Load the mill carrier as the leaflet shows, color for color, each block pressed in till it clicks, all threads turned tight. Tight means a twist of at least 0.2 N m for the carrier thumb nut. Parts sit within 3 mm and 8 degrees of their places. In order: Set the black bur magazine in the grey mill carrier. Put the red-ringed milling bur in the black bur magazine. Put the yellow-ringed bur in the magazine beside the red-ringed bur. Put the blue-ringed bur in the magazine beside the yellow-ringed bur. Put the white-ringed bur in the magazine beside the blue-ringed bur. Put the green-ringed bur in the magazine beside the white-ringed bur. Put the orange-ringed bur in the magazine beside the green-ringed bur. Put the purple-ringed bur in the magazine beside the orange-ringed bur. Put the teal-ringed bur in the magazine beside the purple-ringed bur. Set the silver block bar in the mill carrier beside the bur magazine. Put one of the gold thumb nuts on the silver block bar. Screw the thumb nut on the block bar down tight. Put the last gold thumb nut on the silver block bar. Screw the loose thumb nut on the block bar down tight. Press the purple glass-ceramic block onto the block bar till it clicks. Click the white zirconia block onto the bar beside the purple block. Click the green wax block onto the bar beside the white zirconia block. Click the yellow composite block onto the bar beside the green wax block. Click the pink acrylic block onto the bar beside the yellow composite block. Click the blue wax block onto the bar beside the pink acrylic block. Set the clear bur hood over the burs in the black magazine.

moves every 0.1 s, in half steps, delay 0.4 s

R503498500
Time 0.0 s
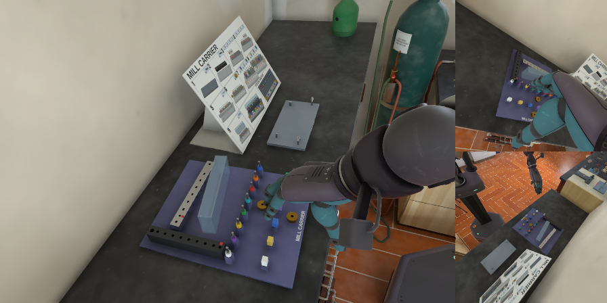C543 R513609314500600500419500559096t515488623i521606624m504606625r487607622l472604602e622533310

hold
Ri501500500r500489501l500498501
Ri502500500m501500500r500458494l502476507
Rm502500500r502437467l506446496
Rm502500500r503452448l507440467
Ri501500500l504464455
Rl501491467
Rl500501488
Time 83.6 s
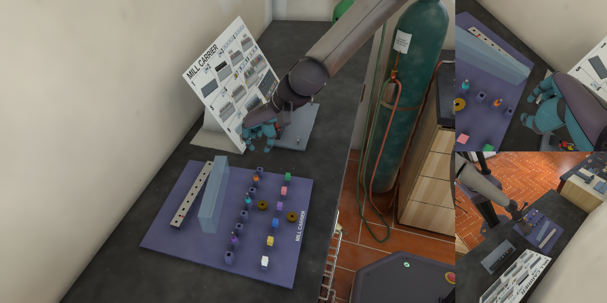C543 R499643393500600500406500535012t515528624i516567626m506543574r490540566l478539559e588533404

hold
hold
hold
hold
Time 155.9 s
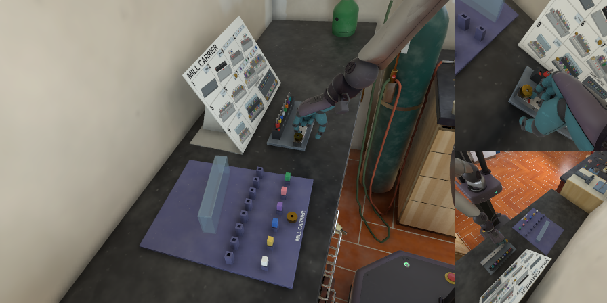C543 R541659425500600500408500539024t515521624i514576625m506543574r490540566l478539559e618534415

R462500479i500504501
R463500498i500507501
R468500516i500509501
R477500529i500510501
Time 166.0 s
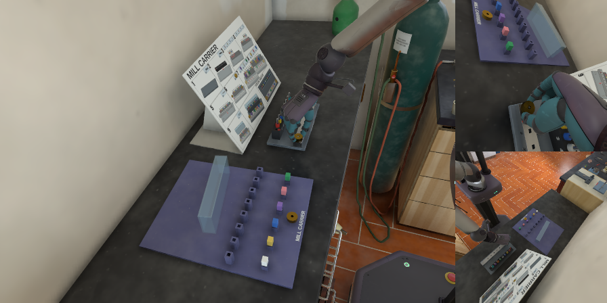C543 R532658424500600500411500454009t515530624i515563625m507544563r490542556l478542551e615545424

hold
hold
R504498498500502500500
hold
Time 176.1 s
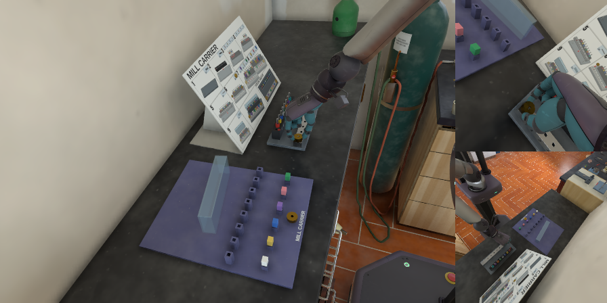C543 R532658424500600499401500510009t514529624i516564625m506544564r490541557l479540552e612536416

R504498500502556499500t508527489i504472488
R504498498502556499500t508530487i505469486
R504498498502556499500t508533485i507466484
R504498498500554500500
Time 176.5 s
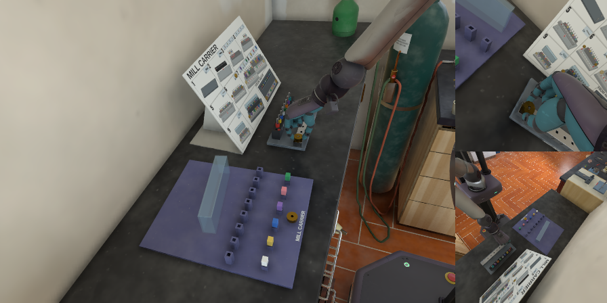C543 R532658424500600499408500539009t512530624i516564626m506545562r490542556l478541551e607533413

R504498498500544500500
R504498498499534498500t510532486i506467484
R502498499500488500500
hold
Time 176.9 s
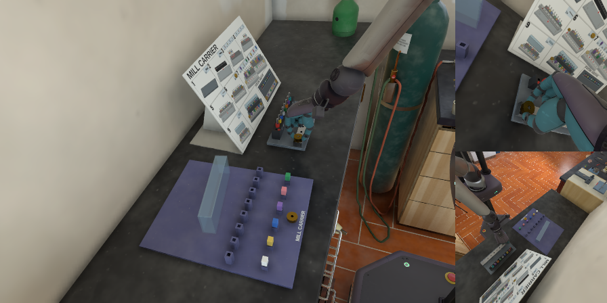C543 R532658424500600500423500564009t512531624i516563625m506545562r490543556l478542551e600531409

hold
hold
hold
R501498497500512500500e493502499
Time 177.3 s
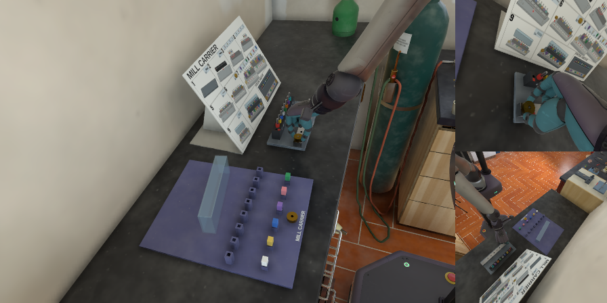C543 R531658424500600500431500572009t512530624i516563625m506545562r490543556l478542551e599531408

R501498497500524500500
R501498497500536500500t510533485
R502498499500540500500
R504498498500542500500
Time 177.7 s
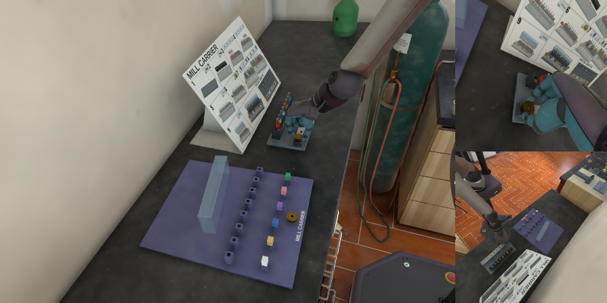C543 R532658424499600500426500567009t513530624i516563625m506545562r490543556l478542551e600531408

R504498498500540500500
R504498498499530498500
hold
hold
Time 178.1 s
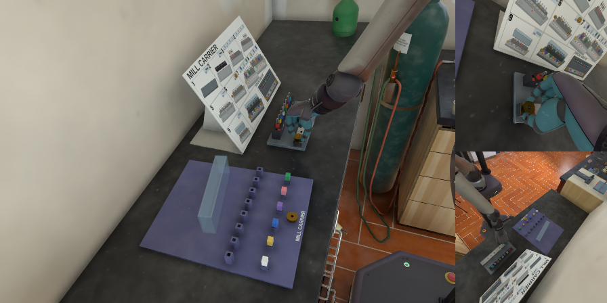C543 R531658424499600499439500579009t512530624i516563625m506545562r490543556l478542551e596531406

R504500498500504500500t513533485
hold
hold
hold
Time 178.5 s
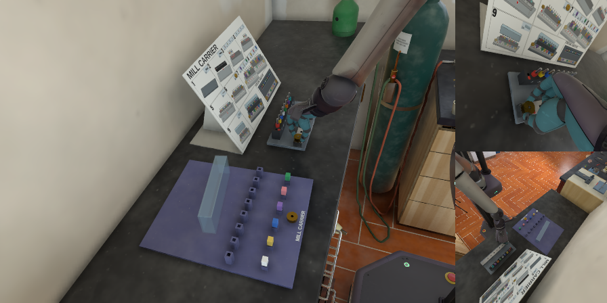C543 R531658424499600499451500587008t512531624i516563625m506545562r490543556l478542551e593530405

R502498499500512500500t514533485
R504498498500520500500
R504498498500520500500
hold
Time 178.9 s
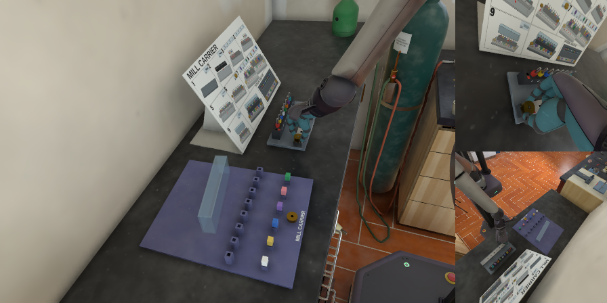C543 R531658424499600500451500587008t512531624i516563625m506545562r490543556l478542551e593531405

hold
Rt515533485i506467485
hold
R501500497
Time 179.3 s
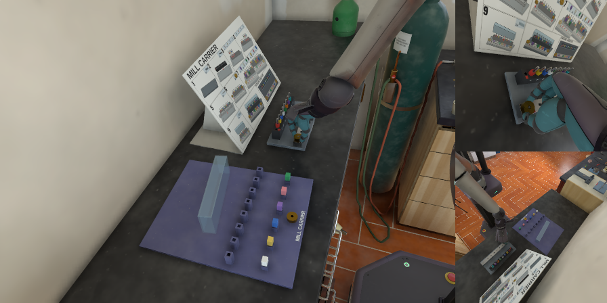C543 R532658424499600500459500591009t512531624i516564625m506545562r490543556l478542551e591531404

Rt510526490i504475490
R501500497t503509498i501491498
Rt499499500i500501500
Rt499497500i500503500
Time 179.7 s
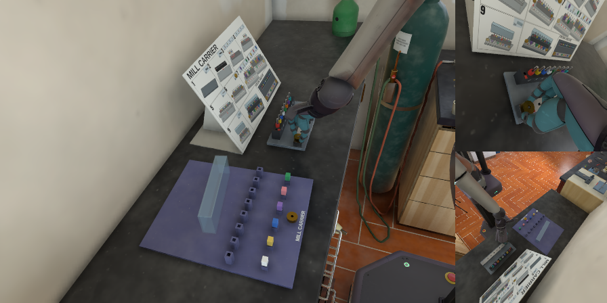C543 R532658424499600500460500591009t515530624i515564625m506545562r490543556l478542551e591531404

Rt500495500i500504500
Rt501489500i500509500m500499505r500498504l500499504
Rt501492500i500508499m500499506r500499504l500499503
Rt501496500i500504499m500500506r500498507l501498505
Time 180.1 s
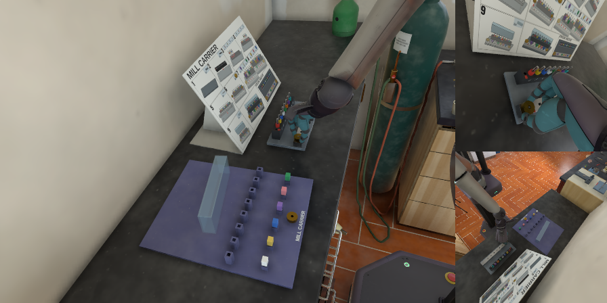C543 R532658424499600500460500592013t514528624i515567626m506545562r490543556l478542551e591531404

Ri500499500m500500506l500500503
Ri500499500m500500505r500500503l500500503
R502494499m500500504r500500502l500500502
R500478496500498500500r500500502
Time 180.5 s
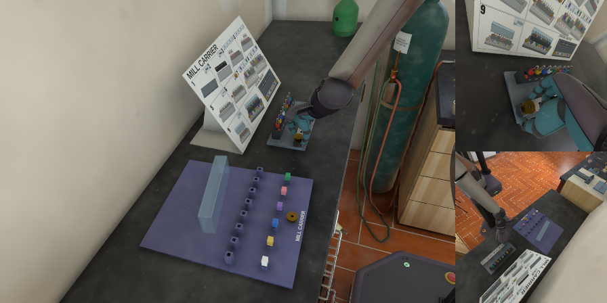C543 R532658424499600500460500592025t515519624i515575625m506544568r490541561l478540555e591531404

R497458486500494500500l500500501
R490448453500478500500r500500501l500500501e524460463
R483448417500460500500e524460459
R477464386500444500500
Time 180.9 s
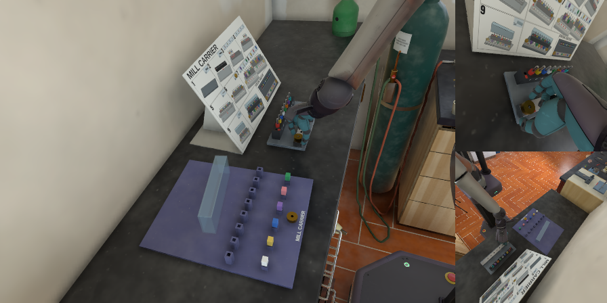C543 R532658424499600500460500592024t515519624i515574625m506544574r490540565l478540558e591530403

R472478369500436500500
R471490362500434500500l501499501
R472494360500432500500e489494483
R471496356500432500500e485500487
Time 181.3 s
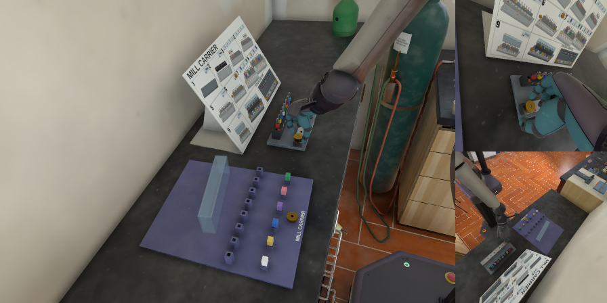C543 R529650414499600500446500584024t515519624i515574625m506544574r490540566l478540559e594524397

R471496358500432500500e479504490
R471496356500432500500e472506489
R471500358500432500500e466510490
R471508360500432500500e455520496
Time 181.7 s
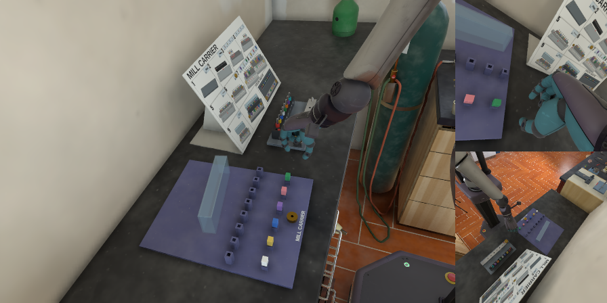C543 R524649393500600500420500560024t515519624i515574625m506544574r490540566l479539560e593523394

R473520370500436500500e446532504
R479534399500450500500e443546520
R488544432498468501500
R496538466498484501500
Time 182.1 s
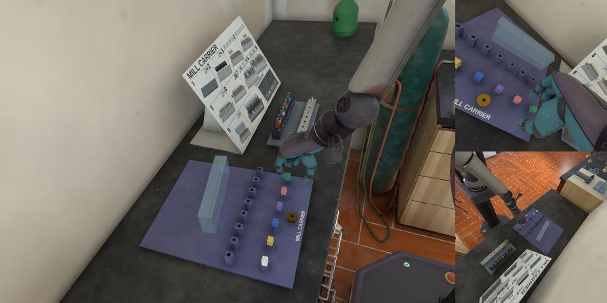C543 R519649371500600500404500527024t515519624i515574625m506544574r490540566l479539560e588524392

R499522485498492501500
hold
R502502499
hold
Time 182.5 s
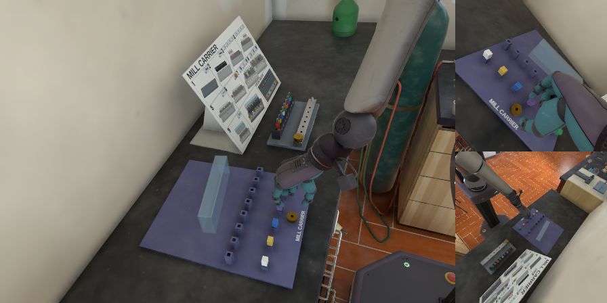C543 R517655358500600500400500506024t515519624i515574625m506544574r490540566l479539560e580531395

hold
R502510504
R503522505500502500500
R501534506
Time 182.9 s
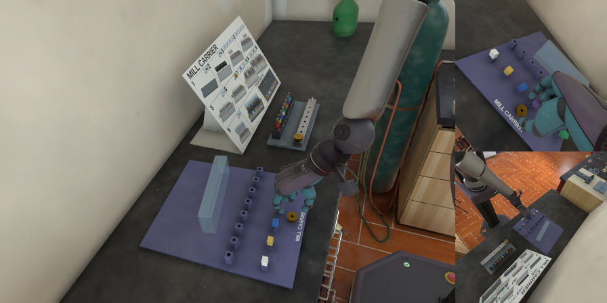C543 R516656357500600500400500504024t515519624i515574625m506544574r490540566l479539560e579533397

R502538504
R501536502
R503530501
hold
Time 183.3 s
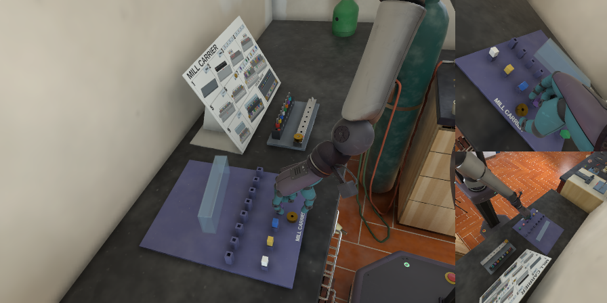C543 R516659358500600500400500505024t515519624i515574625m506544574r490540566l479539560e577535399

R503510501
hold
hold
hold
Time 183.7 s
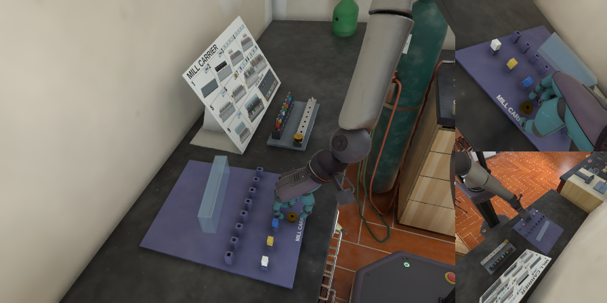C543 R516664358501600500400501505024t515519624i515574625m506544574r490540566l479539560e574540401

hold
Rm500500501
Rt500505500i500496500
hold
Rt500504500i500496500
Rt500504500i500496500
Ri500496500
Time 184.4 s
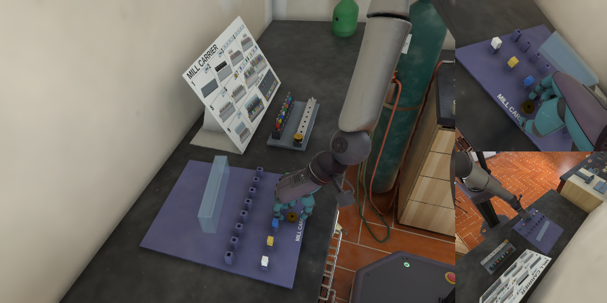C543 R516664358500600500400500505024t515520624i515574625m506544574r490540566l479539560e574541402

Rt500504500i500496500
Rt500504500i500496500
Rt500499500i500496500
Rt500504499i500496499
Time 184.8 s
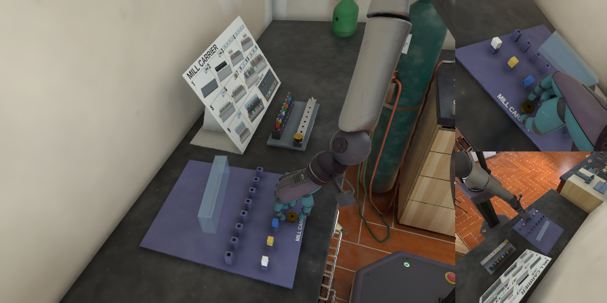C543 R516664358500600500400500505015t515526624i515569625m506544574r490540566l479539560e574541402

Rt501511497i501491497m500500497r500500498l500501498
Rt501517495i502485495r500500497l501500497
Rt501514496i502488496m500500497l501500497
R503484501t501511498i502491498m500500497r500500497l501500497
R503460501m500500497r500500497
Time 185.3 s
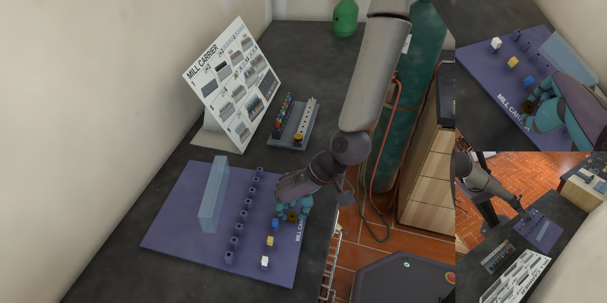C543 R516664358500600500400500505012t515527624i515566625m506544574r490540566l479539560e574541402

R510426506500502500500m500500497r500500497l500500498e553426462
R524394517500504500500t500505498i500494498m500500497r500500497l500500498e588392438
R548386534500508500500m500500497l500500498e617380430
R575398556500510500500t501505498m500500497r499501498l500501498e638390436
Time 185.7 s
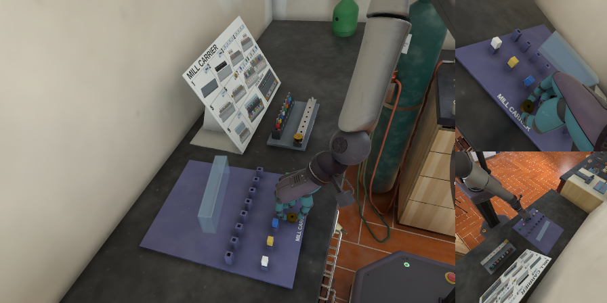C543 R516664358500600500400500505011t515529624i516565625m506544570r490540562l479539556e575539401

R595428578500512500500t501508498i501493498m500500497e640420459
R606462595500512500500t501510498i501491498m500501498r500501498l500501499e635454493
R601486613500512500500t501512497i502490497m500501498r500501499l500501499e623480519
R591498624500512500500t501513497i502488497r500501499
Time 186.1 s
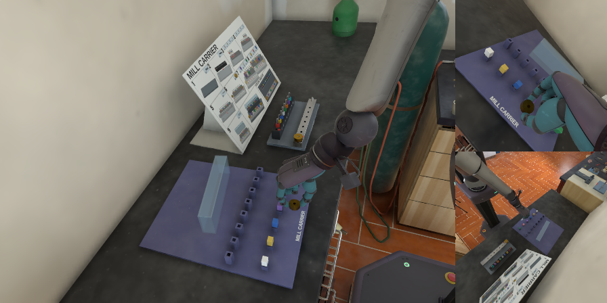C543 R520649361500600500400500507011t515528624i515565625m507544566r491540559l479539553e590523392

R575502637500512500500t500507498i501492498r500501499l500501499
R561504644500512500500t501505499i501494499r500501499
R548504650500512500500
R539504655499512498500m500500501l500500501
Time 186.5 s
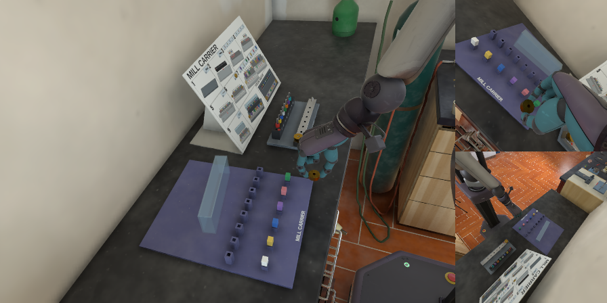C543 R535642376500600500401500514011t515529624i515565625m507545563r490541557l478541551e610517393

R531504657499512498500t500508498i501492498
R525504657502512499500
R520504657502512499500t500509498i501491498
R519504658502512499500t501511497i501489497m500500499l500500499
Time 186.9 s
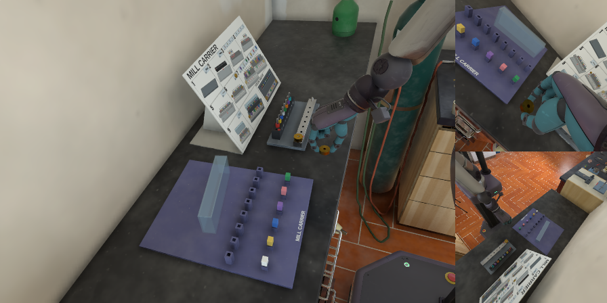C543 R544643398500600500402500520012t516529624i515565625m507545563r490542556l478542551e623519398

R519504658500512500500t502513497i502488497
R516504657500512500500t501514496i502486496
R516502657501512502500t501516495i502484495e491534540
R515502656502512499500t501515496i502484495e485536541
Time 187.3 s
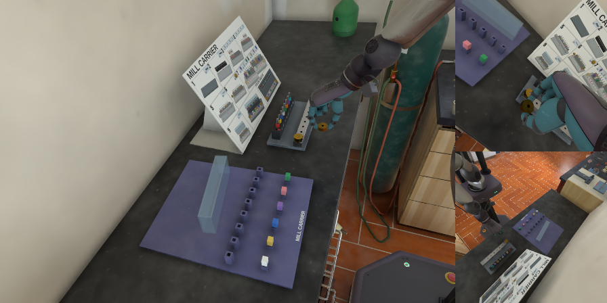C543 R547644422500600500403500526011t515529624i515565625m507545563r490542556l478542552e627523403

R514508654502512499500t502516496e480542546
R515520651502512499500e479552553
R515534629503510501500e483560555
R512550590
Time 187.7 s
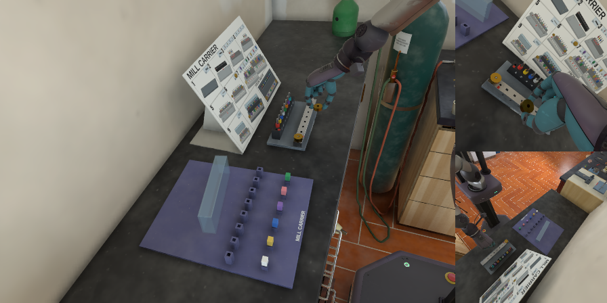C543 R550645446500600499405500532010t515530624i515565625m507545563r490542556l478542551e626528409

R507548550
R504534521500502500500
Rt500513496i502486496r499501500
Rt500508498i502491498
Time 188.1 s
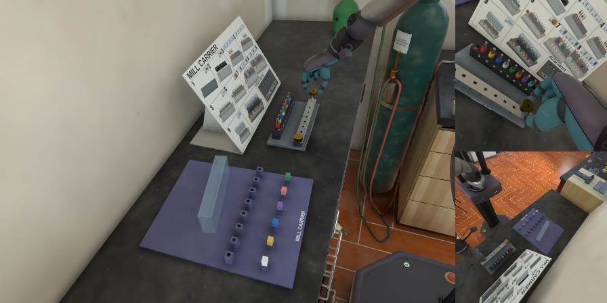C543 R552648469500600500407500537010t516530624i515565625m507545563r490542556l478542551e623536418

Rt500506498i501493498
Rm500500501
Rl501500501
R501500497
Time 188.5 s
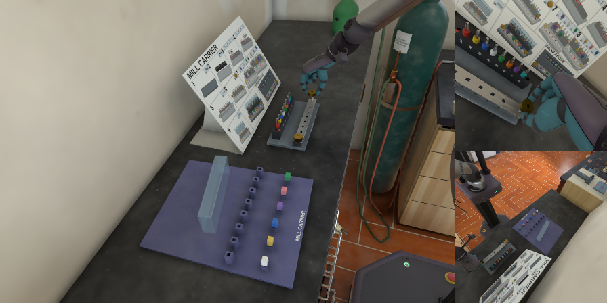C543 R552654473500600500408500538010t515530624i515565625m507545563r490543556l478542551e623540421

R503502496503500501500
R504506496
R504506496
R504506498
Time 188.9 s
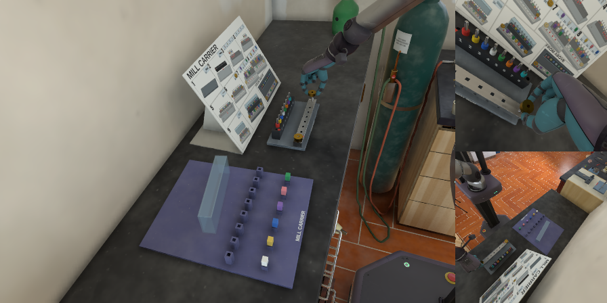C543 R552654473500600500408500539011t515529624i515565625m507545563r489543556l478542551e623540421

R501504497
R501504497
R501502497
R501504497
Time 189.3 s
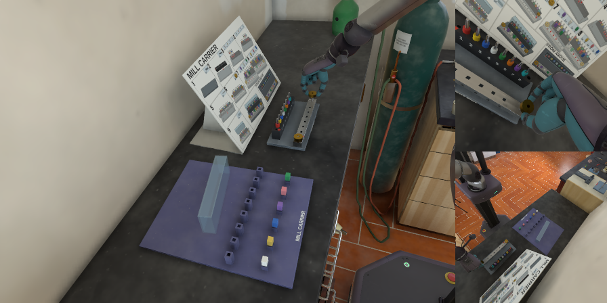C543 R553655473500600501408500539011t515529624i515565625m507545563r489543556l478542551e624541421

R501506497
R501508497
R502510499
R502508499
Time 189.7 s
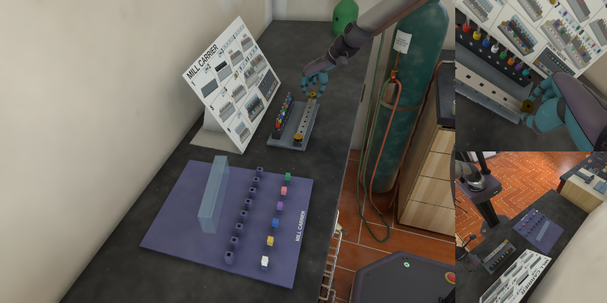C543 R553656473500600501408500539011t515529624i515565625m507545563r489543556l478542551e624542422

hold
R501502497
hold
hold
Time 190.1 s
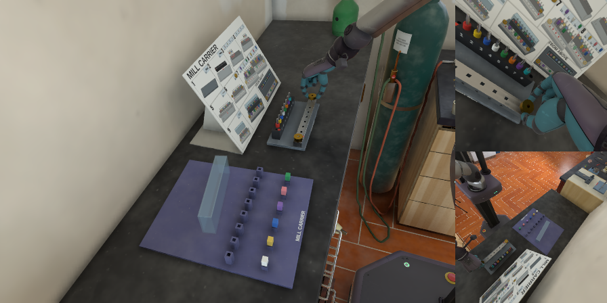C543 R553657473500600501408500539011t515529624i515564625m507545563r489543556l478542551e624543422

hold
hold
R500498496
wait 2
Rt501503499i501497499
Rt501500500i500499500
R500500496t500498500i500502500
Rt500496500i500504500
Rt500494500i500506500m500500502r500499502l500499501
Rt501495500i500505500m500499506r500498506l500500503
Rm500500506r500499504l500499504
Rm500500506r500500504
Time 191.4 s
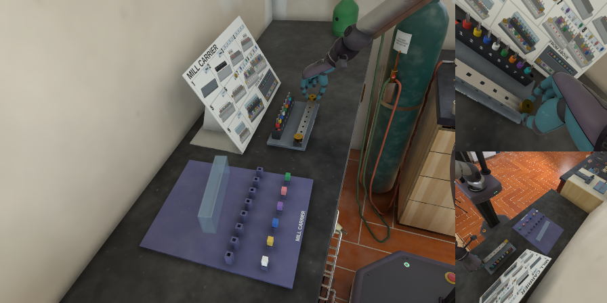C543 R552658473500600501408500539013t514527624i515566625m507545563r489543556l478542551e624543423

R506498495i500501501m500499505r500500502l501498504
R513498487r500500502
R523498488498500501500r500500502l501499503
R529498499
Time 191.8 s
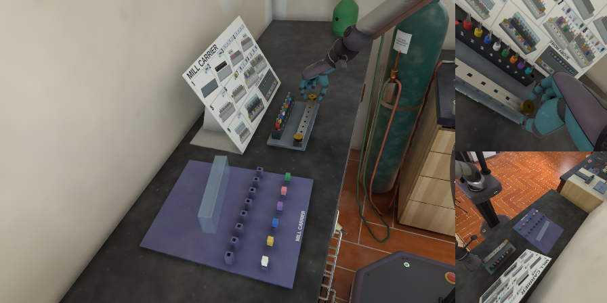C543 R552658473500600501408500539021t515522624i515572625m507544569r489542561l478541555e624543423

R531498509m499500501
R537500511i500497499r500499501
R538498501i500495499
R538500488i501493499
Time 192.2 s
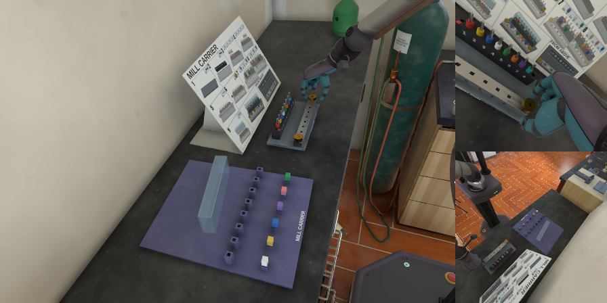C543 R554658472500600501408500538022t515522624i515574626m507543573r490542564l479539559e627543422

R530498474i501491499r500499501
R517500462500500500500i502490499
R502500454i502490499
R487500451i502491499
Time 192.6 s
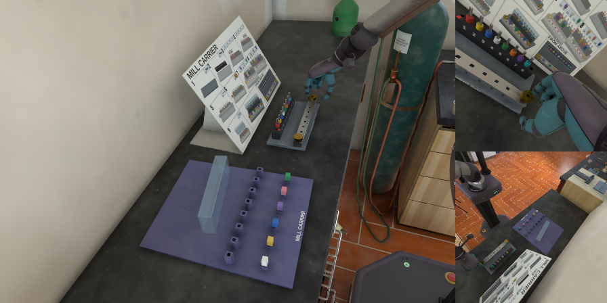C543 R559658473500600500408500539024t515522624i514578626m506543574r490541565l479539559e631543422

R472500458i502497500
R464502473i501502501
R462500492i500505501
R468500507i499506501
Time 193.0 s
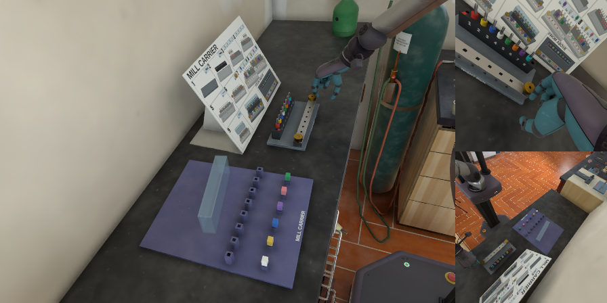C543 R562658469499600500408499540018t515522624i515567624m506543574r490540566l479539559e634541421

R475498521
R487498531
R501498538i499503500
R515498539i498503500
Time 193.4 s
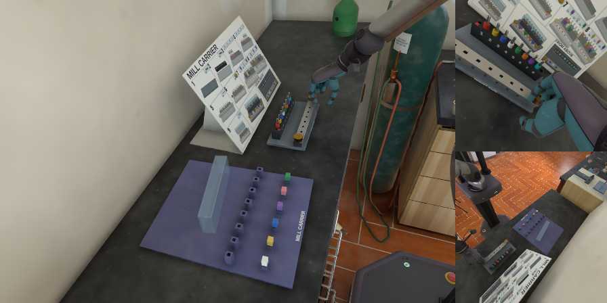C543 R557658466500600500408500539019t515522624i516569625m506543574r490540566l479539559e629541421

R528498533i498502500
R538500522i498498500
R540500505i499495500
R538500490i500493499
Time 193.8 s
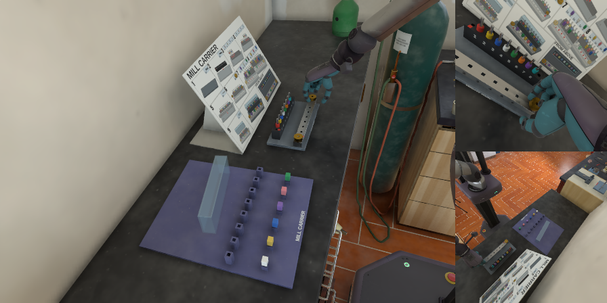C543 R554658469500600500408500538022t515522624i516574626m506543574r490540566l479539559e627543422

R530498474i501491499
R520498463i501490499
R504500453i502490499
R488500450i502490499
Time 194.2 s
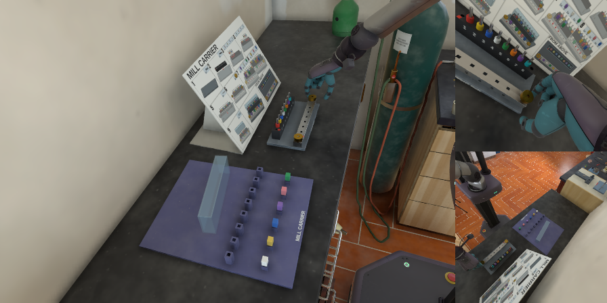C543 R559658473500600500408499539025t515522624i513579626m506543574r490540566l479539559e631543422

R471502456
R464502473
R462500492i500504501
R468500507i500505501
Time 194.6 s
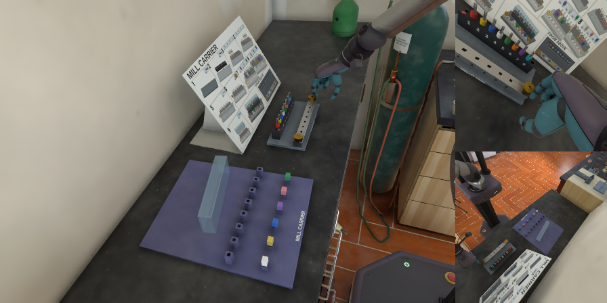C543 R563658470500600501408499540019t515522624i515568624m506543574r490540566l479539559e634542421

R474498520i499506501
R487498531i499506501
R500498536i499505500
R515498539i499505500
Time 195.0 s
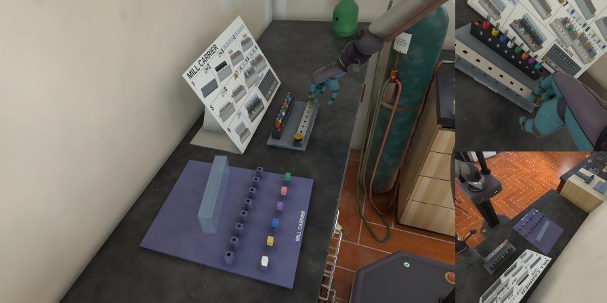C543 R557658465500600500408500539017t515522624i516565624m506543574r490540566l479539559e630541421

R528500533i498503500
R538500522i498499500
R540498505i499496500
R537498488i500494500
